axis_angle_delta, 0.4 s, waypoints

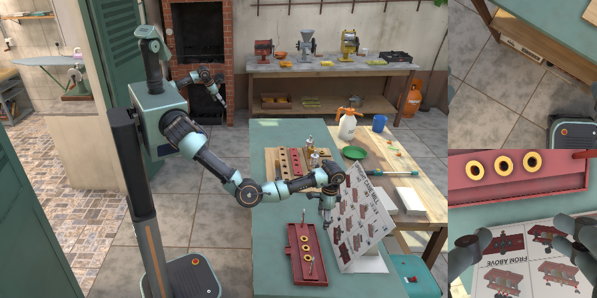R 537 -526 185, 1 1 -100, 55 83 1, 57, tips 0 -38 146, 12 36 146, -12 36 146. L 539 487 312, 44 0 -90, 0 -100 0, 126, tips 0 75 145, 12 -74 147, -12 -74 147. Base. Camera -175 -1183 1100, 34 78 -53, 91 -42 -4

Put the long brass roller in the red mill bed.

right position: 0.3 0.1 -0.1; rotation: -0.66 0.75 -0.08 0.5; gripper: 5.7; thumb: 0.0 0.1 0.0; index: 0.0 0.0 0.0; middle: 0.0 0.0 0.0
left position: 0.3 0.1 -0.2; rotation: -0.81 0.59 -0.01 0.2
base: 5.5 2.7 8.2
